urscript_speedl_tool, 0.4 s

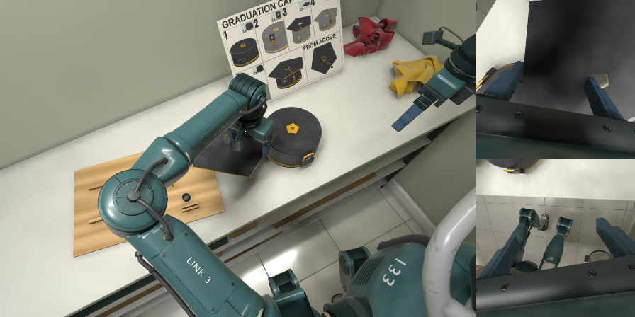R 352 503 367, -25 97 -6, 75 23 62, 110. L -16 616 368, -2 100 0, -86 -1 52, 87. Base. Camera 754, -6 88 47, 100 7 0

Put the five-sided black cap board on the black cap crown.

speedl(in_tool([0.000, 0.000, 0.000, 0.00, 0.00, 0.00]), a=5) # right
rq_move(0) # right
speedl(in_tool([-0.177, -0.156, -0.027, -0.01, 0.01, -0.07]), a=5) # left
rq_move(75) # left
set_base([0.000, 0.000, 0.000])
